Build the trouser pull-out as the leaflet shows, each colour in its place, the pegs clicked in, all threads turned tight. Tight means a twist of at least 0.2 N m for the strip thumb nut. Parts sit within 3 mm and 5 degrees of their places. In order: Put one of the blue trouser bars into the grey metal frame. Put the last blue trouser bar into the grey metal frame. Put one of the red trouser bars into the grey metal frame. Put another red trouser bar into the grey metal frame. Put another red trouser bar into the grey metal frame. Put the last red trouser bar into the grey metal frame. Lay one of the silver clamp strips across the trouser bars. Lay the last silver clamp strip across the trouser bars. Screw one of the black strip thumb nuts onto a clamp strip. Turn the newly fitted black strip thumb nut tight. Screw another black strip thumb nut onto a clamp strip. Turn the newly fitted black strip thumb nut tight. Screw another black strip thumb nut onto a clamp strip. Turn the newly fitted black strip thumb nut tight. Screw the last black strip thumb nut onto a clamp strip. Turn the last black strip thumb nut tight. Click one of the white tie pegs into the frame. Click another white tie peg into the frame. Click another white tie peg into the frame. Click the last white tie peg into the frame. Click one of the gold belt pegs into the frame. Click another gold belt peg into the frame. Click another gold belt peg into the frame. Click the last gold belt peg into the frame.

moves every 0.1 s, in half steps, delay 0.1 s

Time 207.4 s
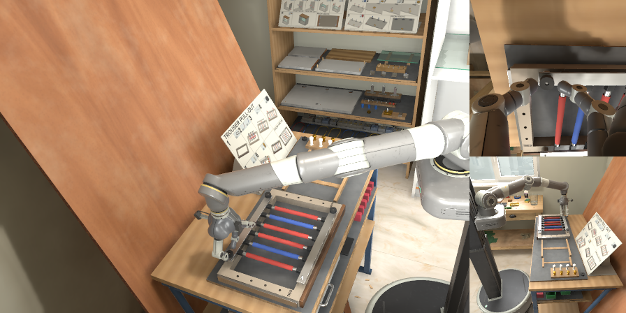C535 R455776510502600504540495591031t500472676i530624658m500526678r470624658e550685500

R502500500500396500500
R500498500500398500500
R500500500500398500500
R500500500500396500500
R500500500500398500500
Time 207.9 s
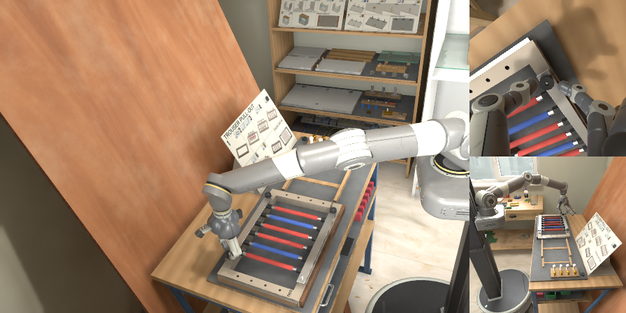C535 R455775510497600504444496583031t500472676i530625657m500526678r470623658e551678501

R500498502500400500500
R500498502500400500500e498486516
R502500500500400500500
R500500498500402500500
R500498500500402500500
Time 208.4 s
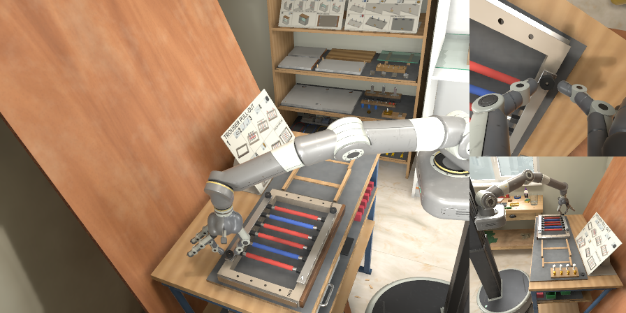C535 R455776510495600500400495498031t500472676i530625657m500526678r470623658e551673506

R500500502500400500500
R500502502500400500500
R500502500500402500500
R502504500500402500500t500505500m500496501
R502506500500402500500
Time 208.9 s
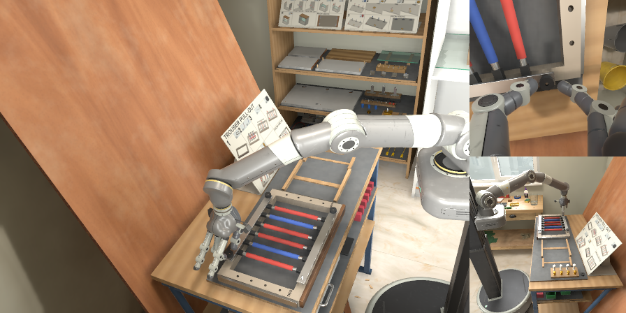C535 R455776509497600496445495417031t500472676i530625657m500526678r470623658e550672514

R500506500500404500500t500505500m500496500
R500506500500436500500t500501499m500498499
R500502500500476500500t500503499i500497502m500495498r500499500
Rt500506498i500494505m500490497r500496503
Rt500508497i500493506m500487495r500493506
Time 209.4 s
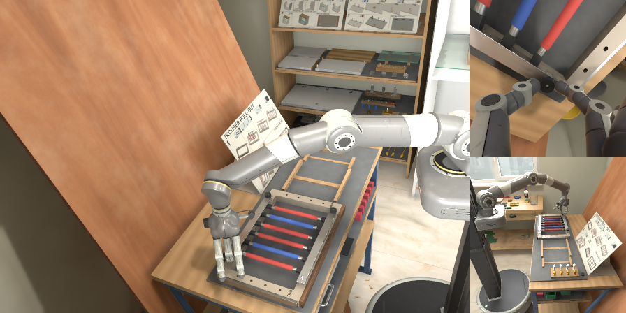C535 R456777510500600495509495401022t500476675i530623659m500521677r470621660e548675519

Rt500508497i500492506m500489496r500493505
R500500500500506500500t500510497i500492506m500488496r500495504
R500500500500540500500i500492506r500495503
R500500500500578500500i500492505r500494504e504492478
R500500500500596500500t500509497i500492505
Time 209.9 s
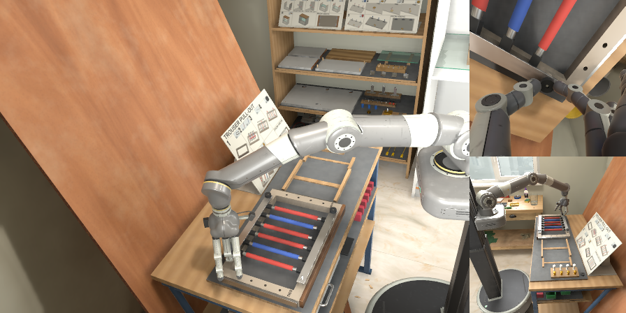C535 R455777510500600495496495400019t500477675i530613666m500519677r470611668e548674518

R500500500500600500500i500492505r500494504
R500500500500600500500i500492505
R500500500500600500500i500492504
R500500500500600500500
R500500500500598500500r500501499
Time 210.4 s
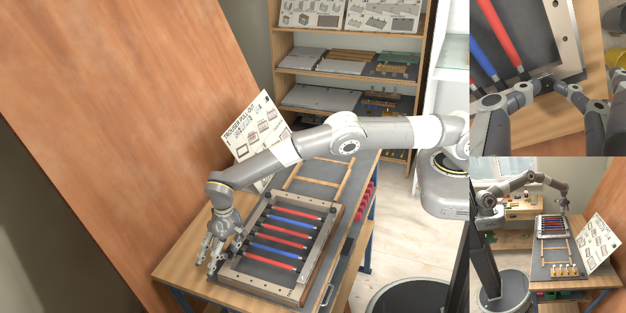C535 R455777509496600498411496454019t500478675i530599675m500519677r470603673e550673510

R500500500500598500500i500497501r500501499
R500500502500600500500
R500500502500600500500r500498501e503520470
R500500502500600500500
R500500500500602500500r500496502
